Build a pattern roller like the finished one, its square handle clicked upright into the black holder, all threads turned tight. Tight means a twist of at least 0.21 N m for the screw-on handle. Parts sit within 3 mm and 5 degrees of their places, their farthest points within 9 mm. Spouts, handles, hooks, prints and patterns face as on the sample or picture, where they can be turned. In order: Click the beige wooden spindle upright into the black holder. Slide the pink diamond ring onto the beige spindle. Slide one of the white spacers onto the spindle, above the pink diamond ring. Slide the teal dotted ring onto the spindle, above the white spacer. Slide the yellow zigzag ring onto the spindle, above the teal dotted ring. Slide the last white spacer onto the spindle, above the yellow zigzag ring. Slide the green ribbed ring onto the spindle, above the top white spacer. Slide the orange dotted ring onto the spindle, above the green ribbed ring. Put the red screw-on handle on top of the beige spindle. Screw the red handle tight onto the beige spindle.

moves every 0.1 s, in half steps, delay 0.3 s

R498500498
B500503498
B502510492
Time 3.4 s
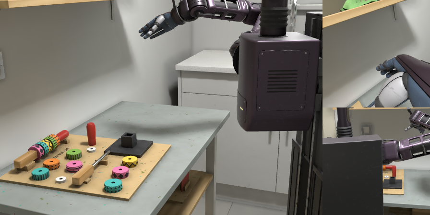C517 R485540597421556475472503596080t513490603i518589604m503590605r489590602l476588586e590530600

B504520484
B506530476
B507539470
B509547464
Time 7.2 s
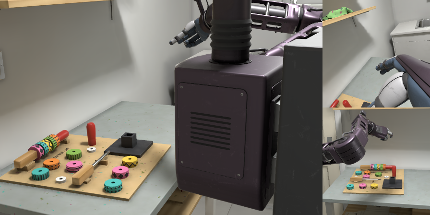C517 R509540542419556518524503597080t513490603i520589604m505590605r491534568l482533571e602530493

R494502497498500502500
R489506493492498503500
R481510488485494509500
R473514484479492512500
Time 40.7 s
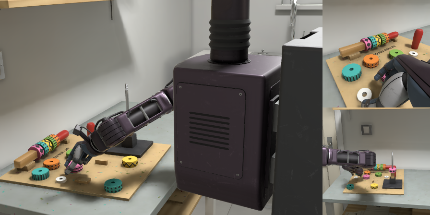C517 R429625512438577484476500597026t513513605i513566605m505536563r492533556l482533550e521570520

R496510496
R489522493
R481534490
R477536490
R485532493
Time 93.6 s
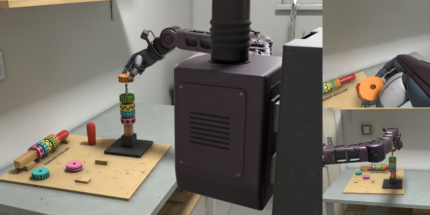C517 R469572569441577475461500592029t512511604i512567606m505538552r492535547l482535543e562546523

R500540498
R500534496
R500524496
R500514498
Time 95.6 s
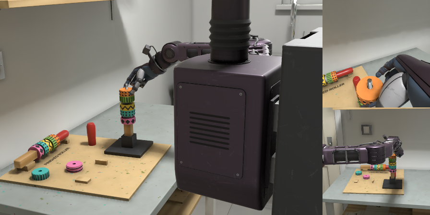C517 R472583570441577475461500592039t512504604i512575606m505537559r492534552l482533547e563549522

R594510456502506500500
R578522436500506500500i500497500e587520447
R557526425500506500500t501504500i501496500m500500499r500500499e575524448
R515528417500508500500t500501500i500499500r499500500
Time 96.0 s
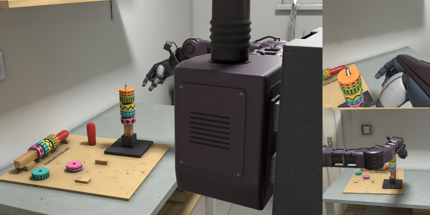C517 R489581569440576476463500593031t512510605i512570606m505536563r492534556l482533550e575550518

R476528410500510500500t500505500i500496500r500500499
R444532409498512498500t500499500i500501500r500500501
R427530417498514498500m500500501r500500501
R411530432498516500500r500500501
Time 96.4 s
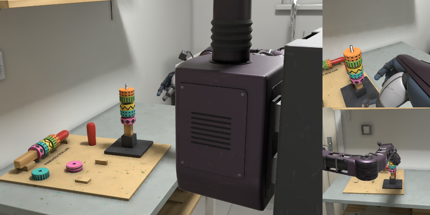C517 R498585557439576480468499595027t513512605i513567606m505536562r492534555l482533550e591554508

R400528447500520502500
R393528465500522502500r500500499
R389528480500522500500
R390530501500524500500
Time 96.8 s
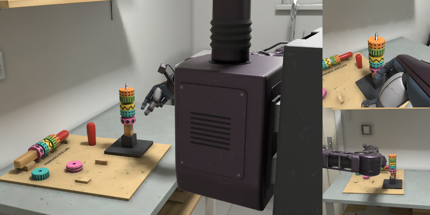C517 R485592541438577485477500597027t512512605i513568606m505536563r492534556l482533550e585553513

R392526519500528500500e361494528
R398522539500530500500e370496515
R407516554500530500500e381498502
R420512571500532502500e390502495
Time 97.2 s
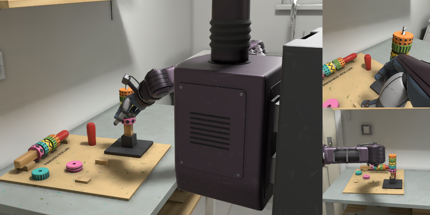C517 R461598537436577496494500600028t512511605i513568606m505536563r492534555l482533550e559551523

R434508585502536500500
R456516593502538500500
R474528594500540500500
R494536596500540502500
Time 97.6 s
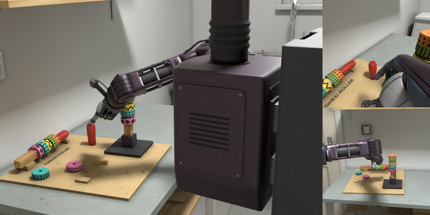C517 R443602550436576510515500599028t512511605i513568606m505536563r492534555l482533550e534550525

R506540589500538500500
R510532569502530500500
R508520547502520500500
R506508525
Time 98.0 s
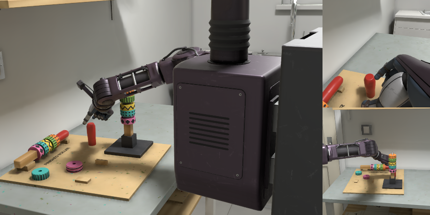C517 R438608569441577526541500591028t513511605i513568606m505536563r492534555l482533550e518555521

R505500508500504500500
hold
hold
hold
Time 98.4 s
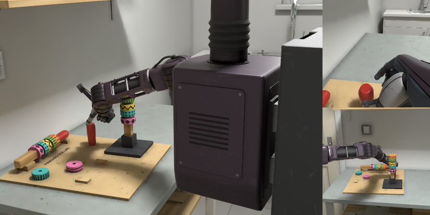C517 R439612578445576533551500586028t513511605i513568606m505536563r492534555l482533550e511560518

hold
hold
R502496498
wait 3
R498506500
R496514502
R490524503
R488530503
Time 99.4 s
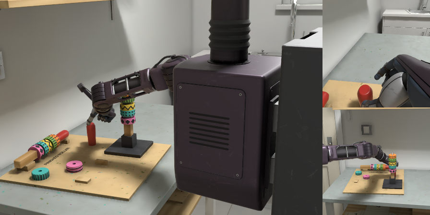C517 R439612578445577533552500586028t513511605i513568606m505536563r492534555l482533550e511560518

R488532503
R490528503t500506500i500494500
R494520503t500512500i500488500
R496514502i500488500
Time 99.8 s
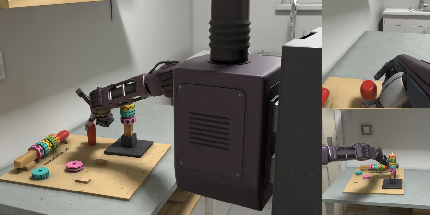C517 R437617579445577533551500586028t513511605i513568606m505536563r492534555l482533550e507563515

Rt500505499i500495499m500500499
Rt500509498i501491497m500500498r500500498l501500498
R500502498t501515496i502486496m500500497
Ri502486496m500500497r500500497l501500498
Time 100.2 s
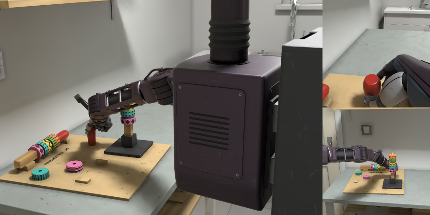C517 R435622580445577533551500586016t513519605i513559606m505536563r492534555l482533550e503567512

R500500496t501515496i502485496m500500497l501500498
Rm500500497r500500498
Rt500514496r500500498l500500498
Rm500500497r500500498l500500498
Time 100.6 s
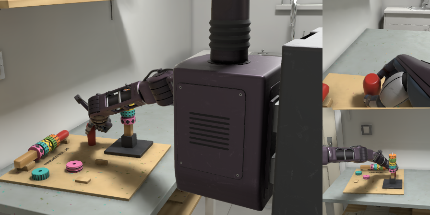C517 R435622580445577533552500586014t513521604i513559605m505536559r492534553l483533548e502568512

hold
R502496498m500500497r500500498l500500498e498492500
R502486498e498480500
R500470498e498468500
R500452498m500501499r500501499l500501499e502458502
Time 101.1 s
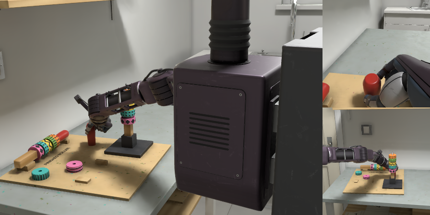C517 R435622580445577533551500586014t513521604i513558605m506536555r492534550l483533545e502568512

R500442496e506452504
R502446496e504454504
R502454496e502456500
R502454498r499501499l500501499e498456498
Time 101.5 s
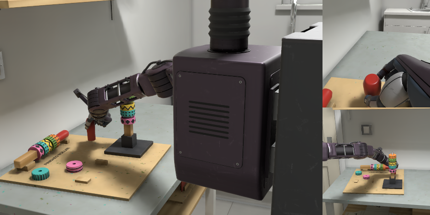C517 R435616580445577533551500586014t512521604i513559605m505537553r492534548l482533544e502562512

R500450498e498454500
R500452496e500456500
R500454496e500458500
R502456496e500460500
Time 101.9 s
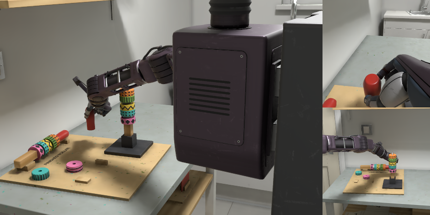C517 R436606580445577533552500586015t512521604i513559605m505537553r492535548l482534543e503552512

R500454496e500456500
R502458496e498460500
R500468498e495466494
Re495484492
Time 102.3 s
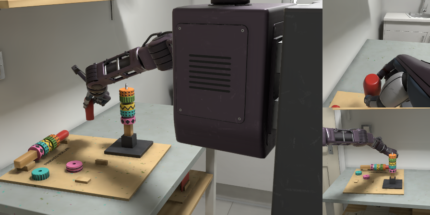C517 R435598580445577533551500586015t512521604i513559605m505537553r491535547l482535543e503543512

R500494496
hold
hold
hold
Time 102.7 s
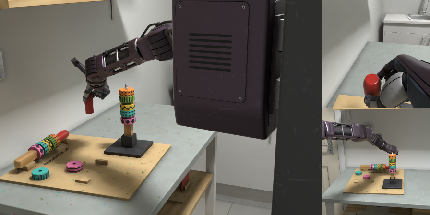C517 R435592580445577533551500586015t512521604i513559605m505537553r491535547l482535543e502537512

hold
R510482495500494500500
R521466492500484500500
R537442489502472502500
R547428486500464502500
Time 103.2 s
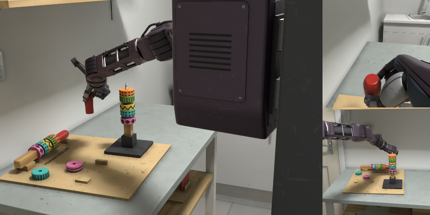C517 R435592580445577533551500586015t512521604i513559605m505537553r491535547l482535543e502537512

R552418482500462500500e613442542
R552416480500460500500e610444530
R550418480500460500500
R552422482500458500500t503515496r500501499
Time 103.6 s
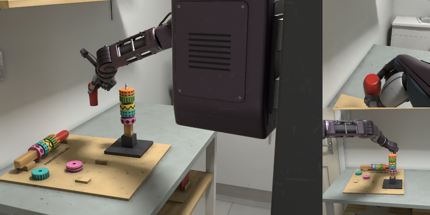C517 R441583579440576524537500593015t512521604i513558605m505537553r491535547l482535543e518529521

R556434483500458500500
R562450479500460500500
R570472476500462500500
R572492474500464500500t501515496
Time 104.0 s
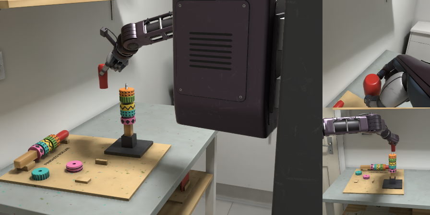C517 R451567575436576507511500599015t512521604i513558605m505537553r491536547l482535543e539519525

R558502479500472500500
R537502485500482500500
R517502491500490500500
hold
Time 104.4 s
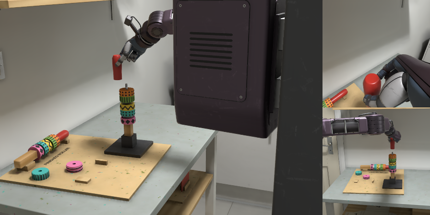C517 R463561571436576492487499599015t514521604i513558605m505537553r491536547l482535542e558518524

hold
hold
hold
hold
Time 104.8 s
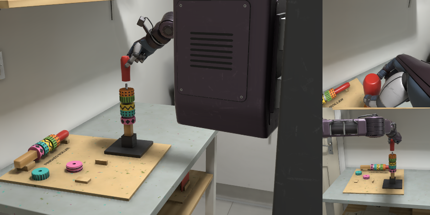C517 R470562568437576485476499597015t513521604i513558605m505537553r491536547l482535542e563519522

hold
R498498496
Rt500514496
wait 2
R500502498
R500506498
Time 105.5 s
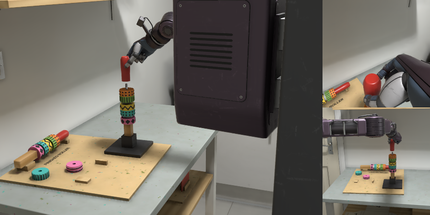C517 R470562568437576485476499597015t513521604i513558605m505537553r491536547l482535542e563519522

R500512498
R500516498
R500520498
R500520498
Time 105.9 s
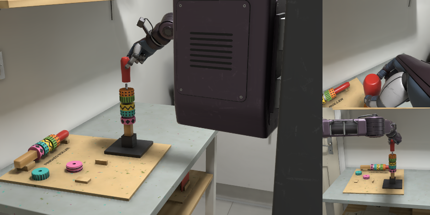C517 R470562568437576485476499597015t512521604i513558605m505537553r491536547l482535542e563519522

R500516498
R500510496
R500506496
hold
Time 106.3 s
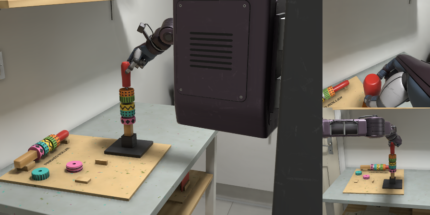C517 R470567569437576485476499597015t512521604i513558605m505537553r491536547l482535542e562520523

hold
R501502494498522498500
R501502492498546498500
R499502490500560500500
R499502492502560500500t501510498i501489498e471498508
